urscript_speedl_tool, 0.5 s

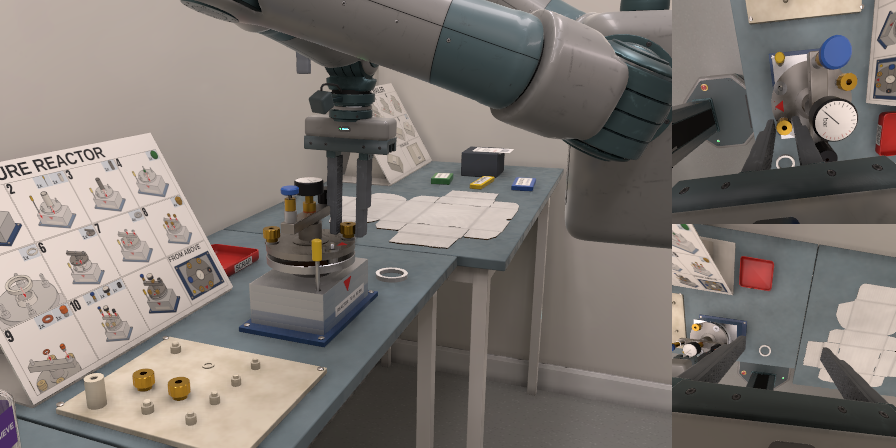R -28 45 1262, 0 100 0, 41 0 91, 128. L 14 276 983, -3 100 0, -93 -3 37, 29. Base. Camera 414, 0 27 96, 100 2 0

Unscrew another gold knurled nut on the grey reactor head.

speedl(in_tool([0.000, 0.000, 0.000, 0.00, 0.00, 0.00]), a=5) # right
rq_move(0) # right
speedl(in_tool([0.000, -0.001, 0.000, -0.01, 0.00, 2.15]), a=5) # left
rq_move(197) # left
set_base([0.000, 0.000, 0.000])
